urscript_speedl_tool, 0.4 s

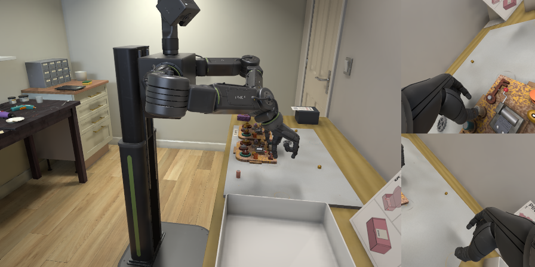R 263 365 793, 0 100 1, 100 0 2, 27, tips 13 12 105, 13 67 105, 6 36 63, -8 34 55, -18 32 50. L 299 428 1064, 0 100 0, -92 0 40, 12, tips 13 -22 104, 13 -57 106, 6 -37 54, -8 -34 48, -18 -34 44. Base. Camera 1314, 0 35 94, 100 0 0

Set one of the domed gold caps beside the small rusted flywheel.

speedl(in_tool([0.000, 0.000, 0.000, 0.00, 0.00, 0.00]), a=5) # right
rq_move(168) # right
set_thumb([0.000, 0.000, 0.000]) # right
set_index([0.000, 0.000, 0.000]) # right
set_middle([0.000, 0.000, 0.000]) # right
set_ring([0.000, 0.000, 0.000]) # right
set_little([0.000, 0.000, 0.000]) # right
speedl(in_tool([0.055, -0.199, -0.005, 0.00, 0.00, 0.00]), a=5) # left
rq_move(212) # left
set_thumb([0.000, 0.000, 0.000]) # left
set_index([0.000, 0.000, 0.000]) # left
set_middle([-0.002, -0.002, 0.017]) # left
set_ring([0.000, -0.001, 0.011]) # left
set_little([-0.003, 0.000, 0.005]) # left
set_base([0.000, 0.000, 0.000])
